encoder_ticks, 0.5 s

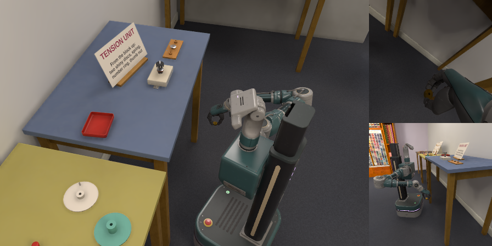R joints 90 109 -104 132 78 -43 5, 354 -332 488, -1 1 -100, 94 35 0, 18, tips 15 30 124, 24 63 125, 6 63 125, -10 43 56, -22 42 51. Torso joints 251. Base. Camera -176 835 1798, 37 -59 -72, -84 -55 1
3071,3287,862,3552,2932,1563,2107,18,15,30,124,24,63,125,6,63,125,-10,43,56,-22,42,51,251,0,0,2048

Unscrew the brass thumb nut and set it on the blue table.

3091,3287,841,3552,2926,1559,2108,3,15,39,122,23,57,123,6,60,124,-11,43,56,-22,42,51,303,0,0,2048
